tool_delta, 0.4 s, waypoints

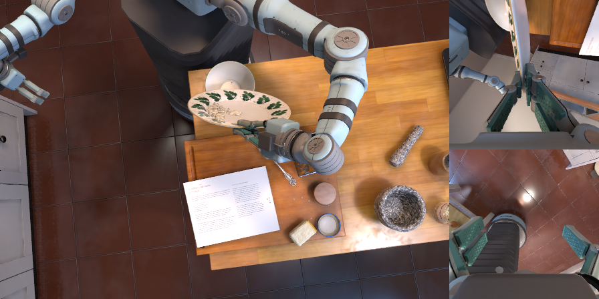R -603 1098 327, 0 100 0, -79 0 61, 120. L 44 856 154, -60 71 36, -7 40 -91, 5. Camera 2083, 0 99 12, 100 0 0

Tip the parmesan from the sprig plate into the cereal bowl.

R500501500500500500500 L491470503493504512495
